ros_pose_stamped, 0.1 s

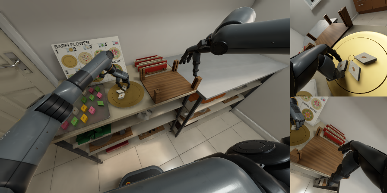R 498 -347 229, 0 0 -100, 100 0 0, 96, tips 17 -13 122, 29 106 123, 6 107 125, -18 107 121. L 668 -8 26, 0 0 -100, 12 99 0, 20, tips 16 -20 123, 25 -67 125, 6 -45 65, -13 -42 58. Camera 127 -20 498, 65 -17 -74, -25 -97 0
right_pose: {position: {x: 0.4981, y: -0.3465, z: 0.2289}, orientation: {x: -0.707, y: -0.707, z: 0.000, w: 0.000}}
right_gripper: {position: 0.0960}
right_thumb: {thumb_x: 0.0168, thumb_y: -0.0127, thumb_z: 0.1219}
right_index: {index_x: 0.0291, index_y: 0.1060, index_z: 0.1235}
right_middle: {middle_x: 0.0056, middle_y: 0.1070, middle_z: 0.1246}
right_ring: {ring_x: -0.0180, ring_y: 0.1068, ring_z: 0.1211}
left_pose: {position: {x: 0.6684, y: -0.0082, z: 0.0260}, orientation: {x: -0.061, y: -0.998, z: -0.001, w: 0.002}}
left_gripper: {position: 0.0195}
left_thumb: {thumb_x: 0.0156, thumb_y: -0.0200, thumb_z: 0.1232}
left_index: {index_x: 0.0254, index_y: -0.0673, index_z: 0.1250}
left_middle: {middle_x: 0.0056, middle_y: -0.0447, middle_z: 0.0653}
left_ring: {ring_x: -0.0135, ring_y: -0.0422, ring_z: 0.0581}

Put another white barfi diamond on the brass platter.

right_pose: {position: {x: 0.4978, y: -0.3467, z: 0.2291}, orientation: {x: -0.708, y: -0.707, z: 0.000, w: 0.000}}
left_pose: {position: {x: 0.6676, y: -0.0043, z: 0.0423}, orientation: {x: -0.059, y: -0.998, z: -0.001, w: 0.002}}
left_gripper: {position: 0.0314}
left_thumb: {thumb_x: 0.0166, thumb_y: -0.0119, thumb_z: 0.1232}
left_index: {index_x: 0.0264, index_y: -0.0784, index_z: 0.1250}
left_middle: {middle_x: 0.0056, middle_y: -0.0442, middle_z: 0.0703}
left_ring: {ring_x: -0.0135, ring_y: -0.0412, ring_z: 0.0621}
